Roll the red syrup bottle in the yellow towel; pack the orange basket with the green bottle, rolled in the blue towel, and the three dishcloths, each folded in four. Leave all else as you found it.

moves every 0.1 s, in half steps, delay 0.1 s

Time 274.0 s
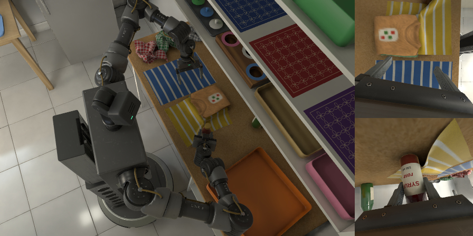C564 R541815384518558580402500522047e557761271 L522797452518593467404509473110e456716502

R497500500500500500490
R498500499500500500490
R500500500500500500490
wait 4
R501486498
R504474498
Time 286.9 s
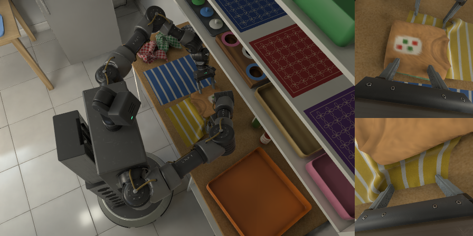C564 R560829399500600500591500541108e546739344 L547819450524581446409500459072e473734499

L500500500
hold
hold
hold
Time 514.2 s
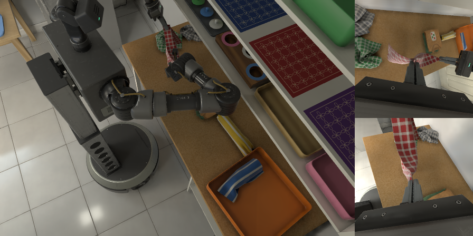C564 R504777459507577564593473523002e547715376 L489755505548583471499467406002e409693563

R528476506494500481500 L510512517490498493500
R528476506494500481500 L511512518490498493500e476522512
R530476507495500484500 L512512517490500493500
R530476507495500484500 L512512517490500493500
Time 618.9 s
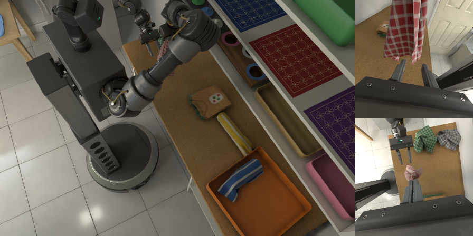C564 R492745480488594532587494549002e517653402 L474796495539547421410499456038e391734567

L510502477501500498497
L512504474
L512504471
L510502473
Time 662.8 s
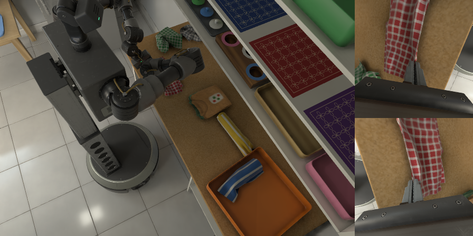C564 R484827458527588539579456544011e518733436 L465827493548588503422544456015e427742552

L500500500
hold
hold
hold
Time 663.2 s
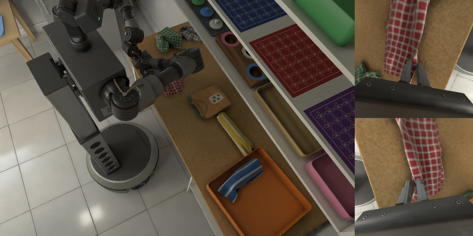C564 R484827458527588539578456544015e517733436 L465827493548588503422544457015e427742552

hold
R489500494 L490500493
R478498489 L480498487
R469494484e447486547 L469496482
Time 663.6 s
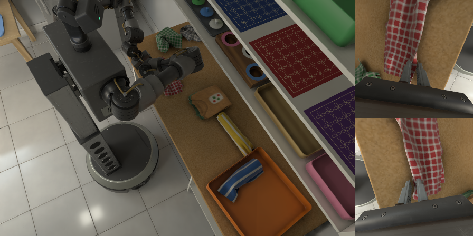C564 R482827457527588539579456544015e515733438 L463827491548588503421544457015e428743551

R468490483498500499505e434476558 L468490483500500500505
R477484488e447472547 L474482491
R492476494500500500511e469470524 L486472505500500500507
R504466501e489460512 L492458517
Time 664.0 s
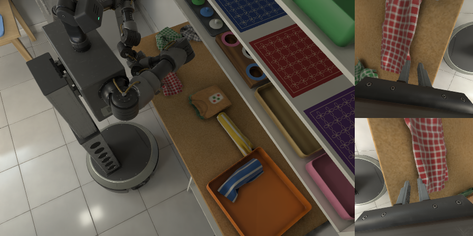C564 R478824455528588539578456544026e506730446 L458824489548588503422544457026e432741548

R508458503500500500505e500456507 L494448525502500501505
R508460503e502456504 L492450527
R506466505498498499500e505456504 L491460526499500502500
R506478505494492498500e513464492 L493472522496498505500
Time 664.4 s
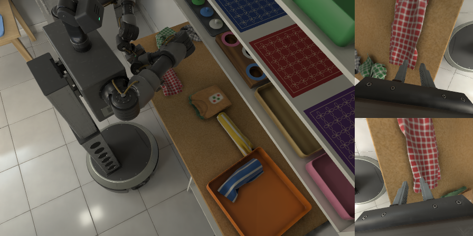C564 R479816455527588539578456544031e505719448 L457814494547588503421544457031e434728551

R507486508492486497504 L496480522494500505500
R508490506492484497500 L500484517492500507500
R508490506492484497503 L501486518492500507503
R507490508491484498500 L502486517494500505500
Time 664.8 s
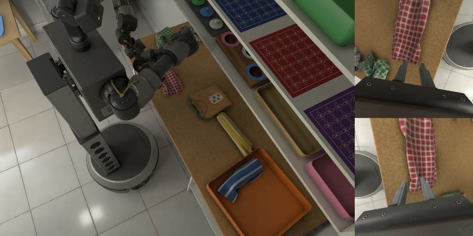C564 R480814457526589537573457553038e509716445 L456811498544590500420539455031e425725557

R507490508491484498500 L504486518494500505504
R507490508492484497500 L505488516494500505500
R506492509492482497504 L507488518492500507500
R506494512492484497500 L507490518492500507500
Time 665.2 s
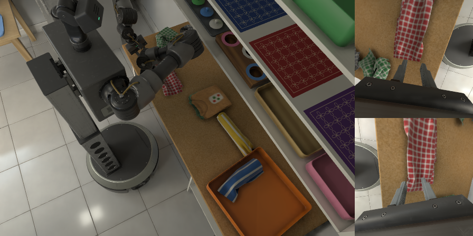C564 R482812458524591534565459564042e514713441 L457808502540591496418534453035e417722562

R507494510492484497503 L508490519494500505500
R507494510492484497500 L508490519494500505500
R507494510491484498500 L510490517492500504503
R506494512491484498500 L510492517492500507500
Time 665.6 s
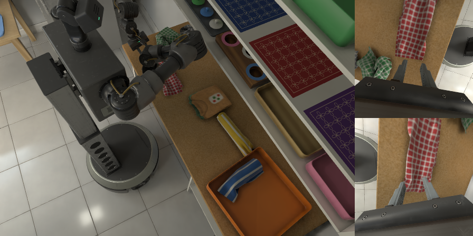C564 R483811461522592531556462574045e518711437 L459806506536593491417528451035e409719565

R506494512492484497504 L510492517492502507504
R507496510491484496500 L511492518492500507500
R506496512491484496503 L510492517494500505500
R506496512492484497500 L510494517494500505500
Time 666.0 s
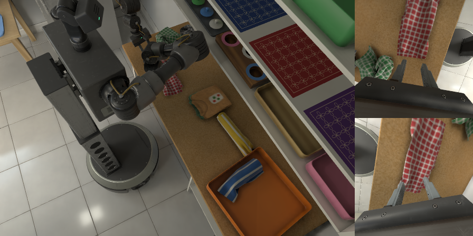C564 R485810463521594528546466582052e520709436 L461805509532594486416521450039e405717567

R506494512492484497500 L510494517494500505500
R506496512492484497500 L509494514492500507500
R504496511492484497500 L508492513494500505503
R502498507496490499500 L506494509
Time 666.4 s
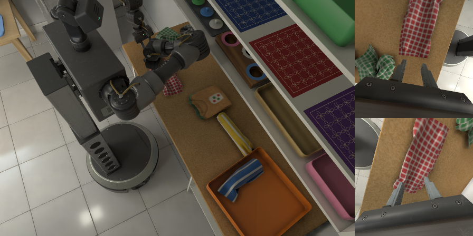C564 R486809466520595525536469588052e520708435 L463803513528594481415515450039e403716567

R500498503497496500503 L502498504
hold
hold
hold
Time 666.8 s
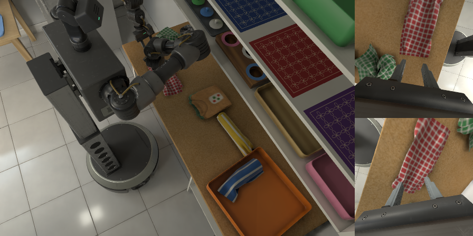C564 R486809466519595524534471589055e520708435 L463803513528594481415515450042e403716567

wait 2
R502500504498494499500 L501498506495500504500
R504498508495488496504 L503494512494500505500
R504496511492484497500 L505492516492500507500
R503496510492484497507 L503494512494500505503
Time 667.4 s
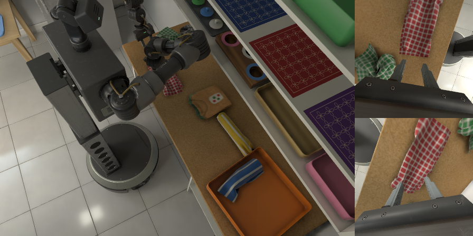C564 R486809467519595523529472592058e520707435 L463802515526594478415512449042e402715568

R503496510492484497500 L502494514494500505500
R502496511492484497503 L500494513496500505500
R502494511494482498500 L502492514
R502496511494482498504 L502494511
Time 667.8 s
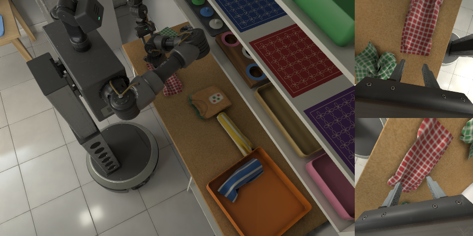C564 R487808470519596520518477596065e519706436 L463801517523594475414507449045e401714568

R503496510493482500500e496488502 L502494514502500501500
R502496511493484500503 L500494513
R502496511496484499500 L500494513502500501500
R502496511496482499504 L500494513502500501500
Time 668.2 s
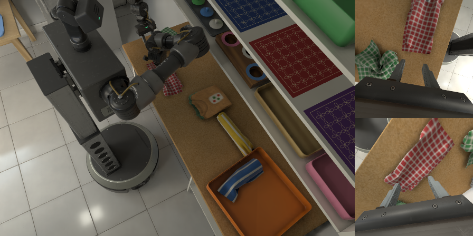C564 R487807472517597518506481598072e519704436 L464800520522594475414506449045e400713568

R502496511494482501500 L502492514
R502496511493482500503 L500492513502500501500
R502496511494482498500 L500494513
R500496513494482498503 L500496513502500501500
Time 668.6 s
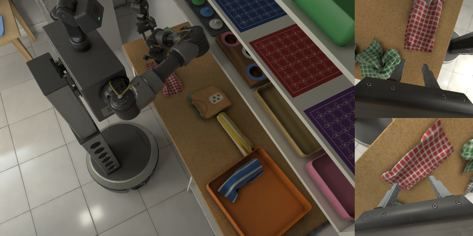C564 R487806474515598516493485599079e518703437 L464799523521595476414506449045e399711568

R499496512496484499500 L500496513
R499496512494484501504 L500494510502500501500
R502498511493482500500 L500494510
R500498513494482498503 L500494510502500501500
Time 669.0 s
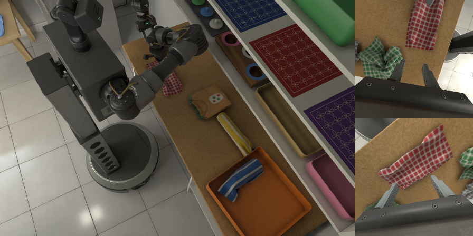C564 R487806476514598514483489598086e518702437 L464798525521595477414506449045e399711568

R499496512494482498500 L499494512502500501500
R499496512496482499504 L499494512502500501500
R500496513494482501500 L499496512502500501500
R499498512494484501503 L500496510
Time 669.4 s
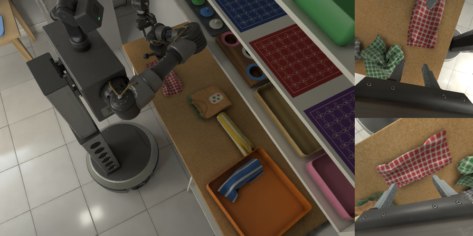C564 R487805479513598511469493595093e516701439 L464797528520595478414506449045e398710568

R499498512494484498500 L498496509500500503500e500488500
R499498512494482498503 L498496509
R499498512494484498500 L497496508502500501500
R498498509496486499500 L497496508
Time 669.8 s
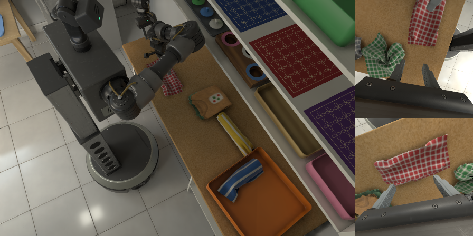C564 R487804482513599509458498591099e513700441 L464796530519596478414505449045e398708568

R498498506497490500500 L498498506502500501500
R498498506497492500500
hold
hold
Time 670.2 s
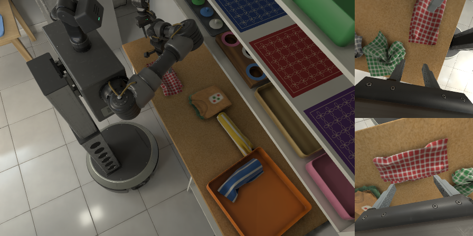C564 R487804483512599507452500587099e512700442 L463796531518596479414505449045e398708568

hold
R498508496
R495518494499502502500
R492532491499506504500
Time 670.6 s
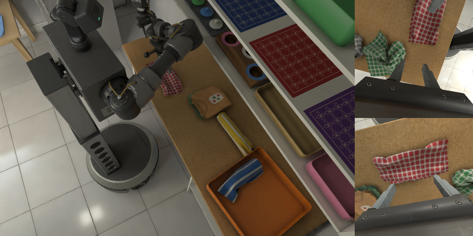C564 R486806482512599506452500588099e512701442 L463796531518596479414505449045e398708568

R490540490498508506500
R488548489498508506500e514558495
R487554488497508508500
R488558489497508508500
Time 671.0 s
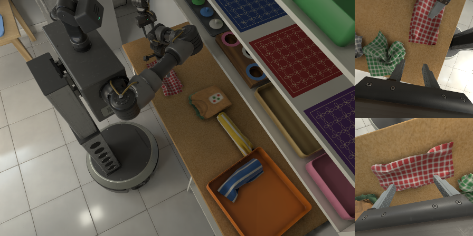C564 R484814481509600505456500590099e513708442 L463796531518596479414505449045e398708568

R493558492498508506500
R497552498499506504500e500556497
R498546499e503554492
R498536499e498548496
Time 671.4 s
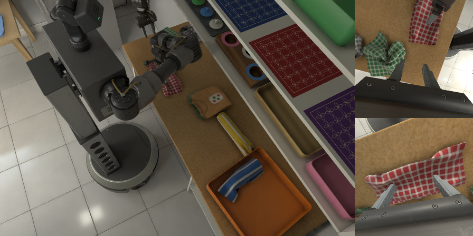C564 R483825480505600502461500592099e514720441 L463795531518596479414505449045e398707568

R500528500500500500500
L500496500
R500506497
hold
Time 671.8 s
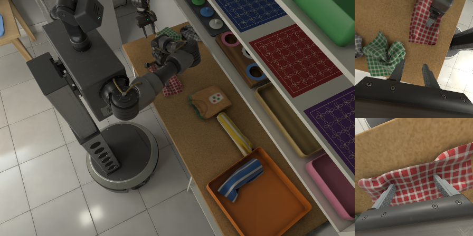C564 R483830479505600502461500592099e514727440 L463795531518596479414505449045e398707568

hold
L500500500
hold
R500500500
hold
R500502500
hold
R502502501500498500500
R504502505500494500500
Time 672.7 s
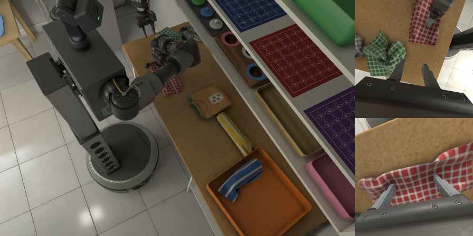C564 R483830479505600502461500592099e514727440 L463795531518596479414505449045e398707568

R507502508500492500500
R507502510500492500500
R507502510500492500500
R506502509500492500500
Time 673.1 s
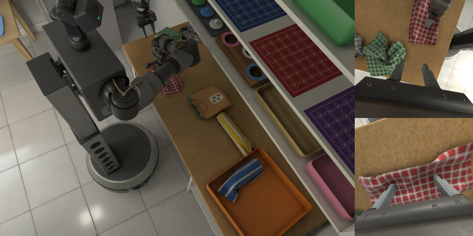C564 R484830481504600502455500589099e513726441 L463795531518596479414505449045e398707568

R507502508501492498500
R507502508501492498500
R507502510500490500500
R507502510500490500500
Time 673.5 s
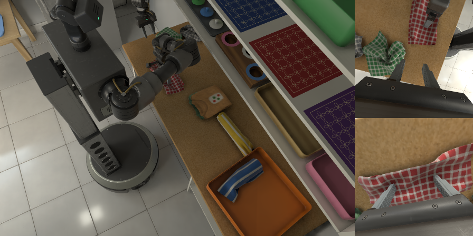C564 R485830482505600503451500587099e513726441 L463795531518596479414505449045e398707568

R504502508
hold
hold
R500502500
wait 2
R500492500
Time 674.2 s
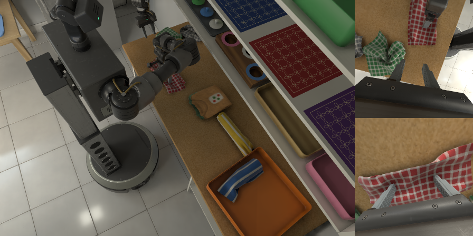C564 R486830484505600503448500585099e513726442 L463795531518596479414505449045e398707568

R500482500
R500474500
R501472498500500500491
R502476497
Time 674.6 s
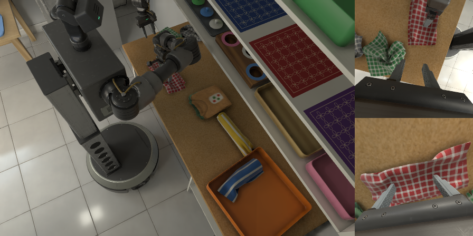C564 R486825484505600503448500585099e514722441 L463795531518596479414505449045e398707568

R506482495500502500482
R513488490
R520490483500502500491
R528492476500502500500
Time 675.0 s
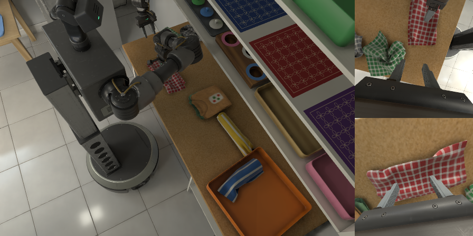C564 R488823482505600503449500586074e515720440 L463795531518596479414505449045e398707568

R532492471500502500492
R538494466500504500500
R542494461499504502491
R548496456
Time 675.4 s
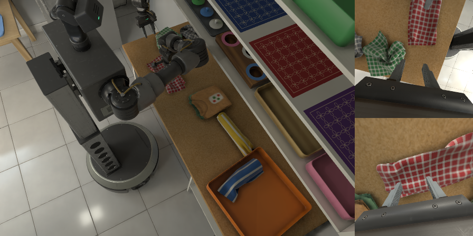C564 R495821476505600503451500587057e521719435 L463795531518596479414505449045e398707568

R553496453500502500493
R553498453
R551498456500502500496
R542500464e527490460
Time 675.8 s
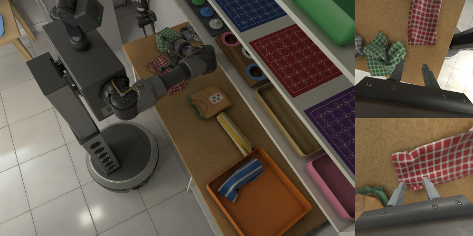C564 R505821467505600503452500588044e529717425 L463795531518596479414505449045e398707568

R530500473e519492472
R515500486e508494489
R506498495
hold
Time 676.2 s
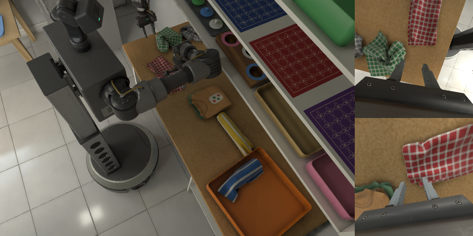C564 R510821463504600503452500588044e533716419 L463796531518596479414505449045e398708568

hold
hold
R511508486500502500497
R520518473500502500493
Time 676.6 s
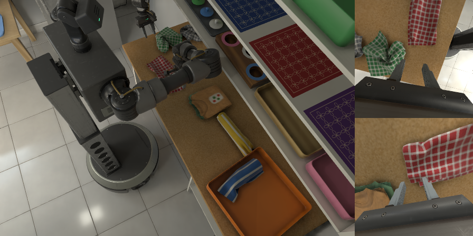C564 R511821462504600503452500588044e534716418 L463795531518596479414505449045e398708568

R523526470
R516528475
R510532487
R502534497
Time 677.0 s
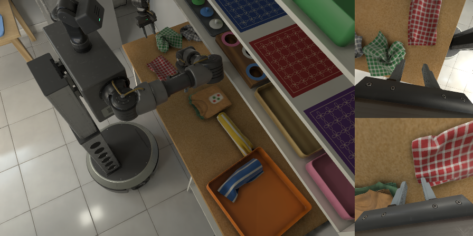C564 R515827457504600503453500588037e536720414 L463795530518596479414505449045e398708568

R500524500
hold
hold
R498500499
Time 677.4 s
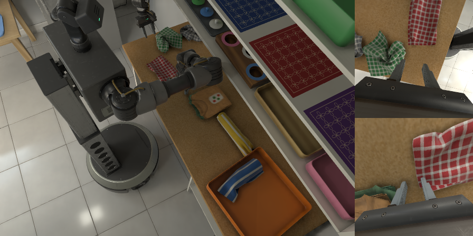C564 R515830457504600503453500588037e536722414 L463795531518596479414505449045e398708568

hold
hold
hold
R500502500
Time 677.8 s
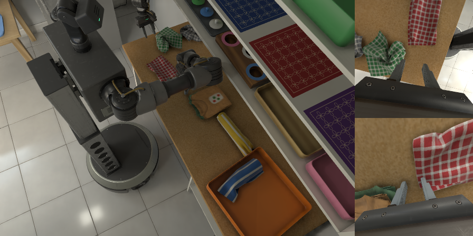C564 R514830457504600503453500588037e536722414 L463795531518596479414505449045e398708568

hold
hold
R500502500
R502502504
R504502508
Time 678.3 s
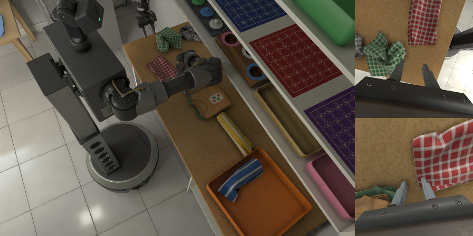C564 R515830457504600503453500588037e536723414 L463795531518596479414505449045e398708568

R506502509
R506502509500502500500
R506502509
R507502510
